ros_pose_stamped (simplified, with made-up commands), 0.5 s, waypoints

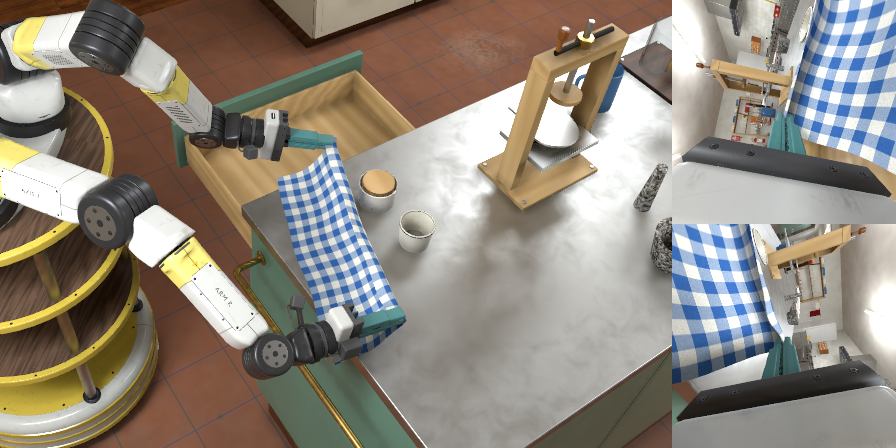R 956 -220 953, 77 62 -17, 13 11 98, 2. L 741 192 954, 95 26 -18, -18 -3 -98, 2. Camera 933 -1034 2163, -8 64 -77, 98 19 6
right_pose: {position: {x: 0.9557, y: -0.2199, z: 0.9530}, orientation: {x: 0.331, y: 0.691, z: 0.579, w: 0.278}}
right_gripper: {position: 0.0019}
left_pose: {position: {x: 0.7411, y: 0.1922, z: 0.9545}, orientation: {x: -0.607, y: 0.471, z: -0.386, w: 0.511}}
left_gripper: {position: 0.0019}

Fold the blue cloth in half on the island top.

right_pose: {position: {x: 0.9556, y: -0.2212, z: 0.9536}, orientation: {x: 0.331, y: 0.691, z: 0.579, w: 0.279}}
right_gripper: {position: 0.0001}
left_pose: {position: {x: 0.7414, y: 0.1925, z: 0.9544}, orientation: {x: -0.606, y: 0.471, z: -0.386, w: 0.512}}
left_gripper: {position: 0.0000}
